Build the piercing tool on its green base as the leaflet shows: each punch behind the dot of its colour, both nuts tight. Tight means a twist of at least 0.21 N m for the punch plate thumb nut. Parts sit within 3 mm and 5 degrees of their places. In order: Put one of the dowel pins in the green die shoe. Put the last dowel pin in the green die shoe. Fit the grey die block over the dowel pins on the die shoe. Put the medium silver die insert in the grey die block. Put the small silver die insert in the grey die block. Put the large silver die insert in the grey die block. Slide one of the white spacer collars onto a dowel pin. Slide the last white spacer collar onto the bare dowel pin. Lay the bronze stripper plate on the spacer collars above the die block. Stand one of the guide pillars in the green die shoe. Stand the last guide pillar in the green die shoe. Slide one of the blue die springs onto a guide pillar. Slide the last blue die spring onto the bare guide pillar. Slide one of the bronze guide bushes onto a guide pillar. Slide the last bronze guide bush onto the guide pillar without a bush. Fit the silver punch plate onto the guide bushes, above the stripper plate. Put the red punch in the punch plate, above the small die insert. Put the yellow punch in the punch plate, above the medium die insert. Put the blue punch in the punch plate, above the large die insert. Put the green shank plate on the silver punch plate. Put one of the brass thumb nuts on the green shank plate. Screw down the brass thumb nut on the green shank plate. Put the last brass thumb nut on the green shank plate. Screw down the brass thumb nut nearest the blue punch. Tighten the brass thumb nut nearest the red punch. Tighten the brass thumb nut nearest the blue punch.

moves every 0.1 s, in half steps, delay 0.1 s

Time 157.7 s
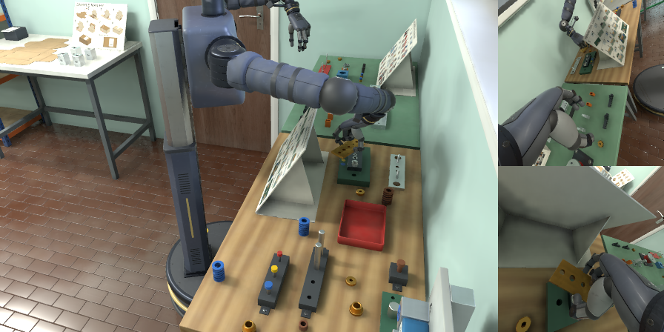C535 R579690546503600491432508573028t517518608i517577608m507545563r489543556l478542551e551609479 L547646691500600500455500589057t515489624i524418625m506417626r490460566l479460559e461604719

R516504530497464499500
R518504530497464499500
R522504529497464499500
R525504530497464499500e526502567
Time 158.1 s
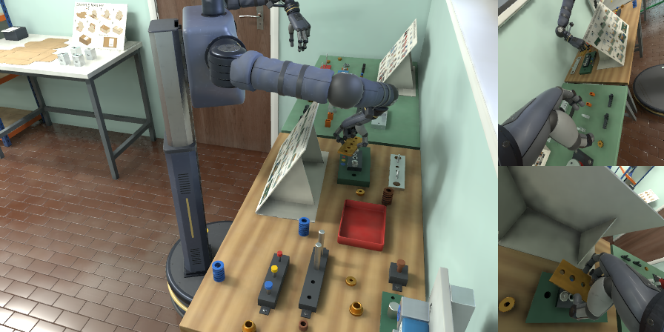C535 R583691553506599490415510551028t517518608i517577608m507545563r489543556l478542551e557611491 L547646691500600500455500589057t515489624i524418625m506417626r490460566l479460559e461604719

R525508532497466499500
R524524528497468499500
R520542523499472498500
R511544513499484498500
